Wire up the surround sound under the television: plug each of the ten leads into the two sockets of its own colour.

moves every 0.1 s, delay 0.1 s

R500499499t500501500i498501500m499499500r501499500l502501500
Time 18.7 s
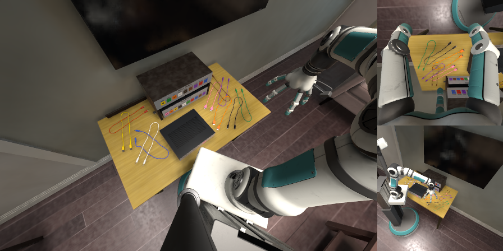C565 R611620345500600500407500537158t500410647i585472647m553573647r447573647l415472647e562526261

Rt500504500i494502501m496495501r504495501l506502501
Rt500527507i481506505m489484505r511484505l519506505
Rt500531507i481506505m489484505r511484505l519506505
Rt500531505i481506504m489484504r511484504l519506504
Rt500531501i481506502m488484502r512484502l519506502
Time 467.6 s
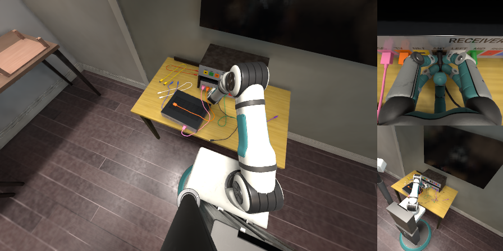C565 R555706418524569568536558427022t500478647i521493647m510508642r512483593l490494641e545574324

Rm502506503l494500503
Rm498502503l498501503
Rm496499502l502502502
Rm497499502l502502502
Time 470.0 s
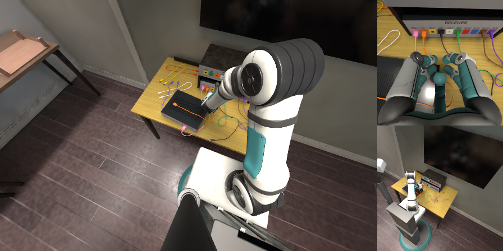C565 R541676383524570568536558427024t500478647i521493647m509513646r512483593l485495646e539541296

B507519500
B511527500
B514535500
B516541501
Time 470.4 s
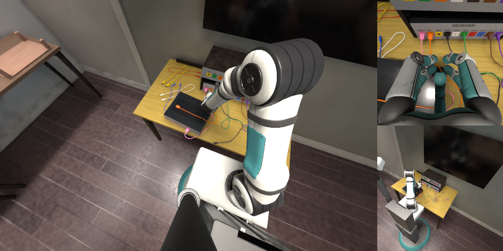C565 R541676383524570568536558427024t500478647i521493647m509513646r512483593l485495646e539542296

B518547501
B520552500
B522556500
B523560501
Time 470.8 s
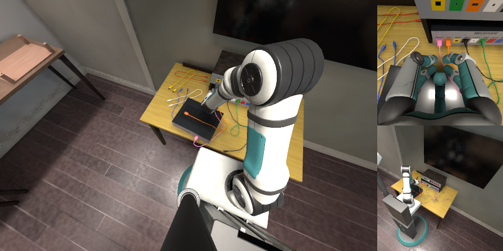C565 R541676383524570568536558427024t500478647i521493647m509513646r512483593l485495646e539542296

B524563501
B525564500
B526565500
B526565501
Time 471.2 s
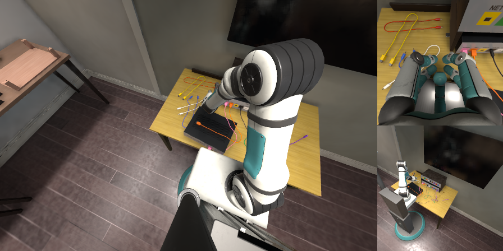C565 R541676383524570568536558427024t500478647i521493647m509513646r512483593l485495646e539541296

B525563501
B523561501
B522558500
B521554500
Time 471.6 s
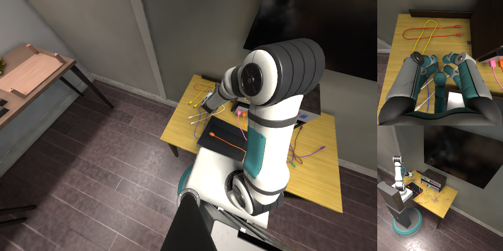C565 R541676383524570568536558427024t500478647i521493647m509513646r512483593l485495646e540541295

B519549501
B517543501
B515537500
B512530500
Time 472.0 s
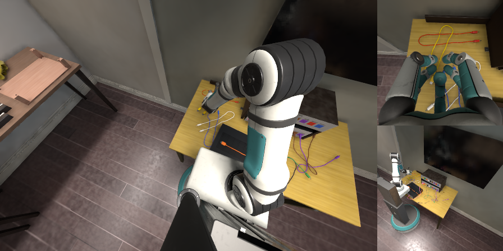C565 R542676383524570568536558427024t500478647i521493647m509513646r512483593l485495646e540541295

B509523500
B506515500
B503507500
hold
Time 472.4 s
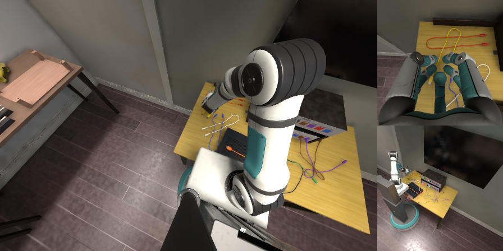C565 R542676383524570568536558427024t500478647i521493647m509513646r512483593l485495646e540541295

hold
hold
R499500500
hold
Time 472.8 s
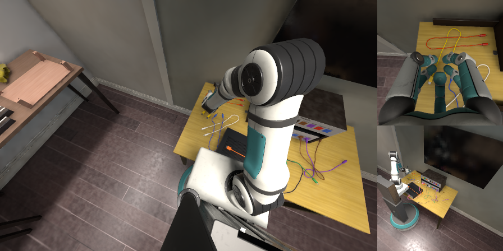C565 R541676383524570568536558427024t500478647i521493647m509513646r512483593l485495646e539541296

hold
hold
R503488494499500500500
R506481487498499499500
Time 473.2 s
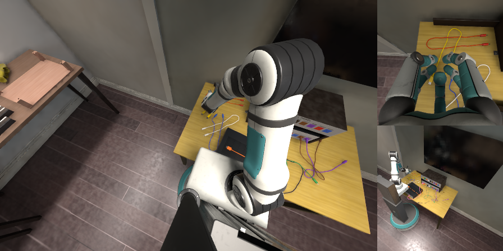C565 R541674382524570567536558427024t500478647i521493647m509513646r512483593l485495646e540540294

R511494476499498498500
R516515467499498498500
R518526465500498499500
R517530466501497500500
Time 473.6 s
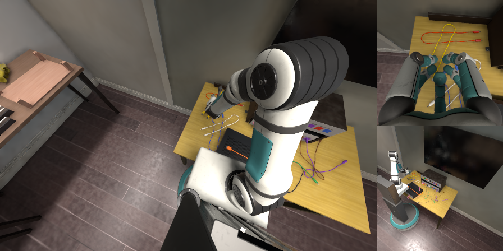C565 R547678370524570567540556427024t500478647i521493647m509513646r512483593l485495646e542539293

R516534468501497501500
R515537473501497501500
R513540482501498501500
R509541489501499501500
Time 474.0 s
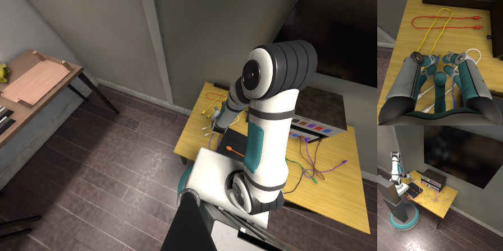C565 R553694360520570569542558430024t500478647i521493647m509513646r512483593l485495646e543549306

R505536494
R503527497
R502514498500500501500
hold
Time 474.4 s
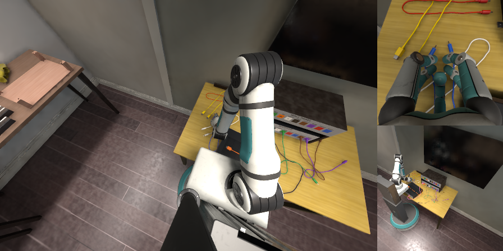C565 R555706358519569569542558430024t500478647i521493647m509513646r512483593l485495646e543561316

R500499498
hold
hold
hold
R501499499
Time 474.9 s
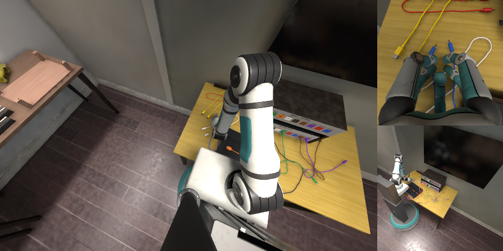C565 R555706358519570569542558430024t500478647i521493647m509513646r512483593l485495646e543561316

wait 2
R513505511498498500500
R525510524496497501500
R531511529495497501500
R528510526495496501500
